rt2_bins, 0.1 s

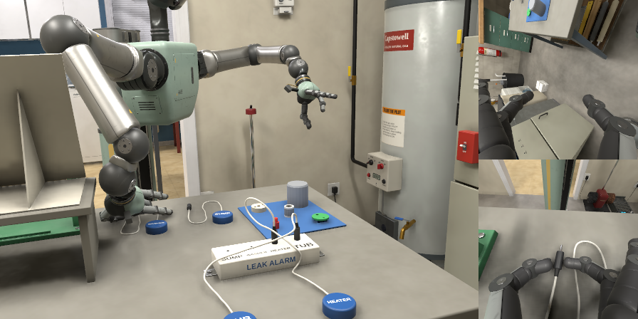R 139 -477 6, -34 68 -65, 84 53 13, 15, tips 0 -18 128, 23 102 129, 0 15 130, -23 102 129. L 573 124 180, 33 -62 -71, -54 50 -68, 80, tips 0 50 145, 23 -103 129, 0 -48 146, -23 -103 129. Base. Camera 695 -1408 391, -25 94 -23, 97 25 -4

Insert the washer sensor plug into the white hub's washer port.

0 128 128 128 128 128 128 238 128 128 128 128 128 128 128 127 128 128 128 128 128 128 128 128 128 128 93 128 128 128 128 128 128 128 128 128 128 128 128 128 128 128
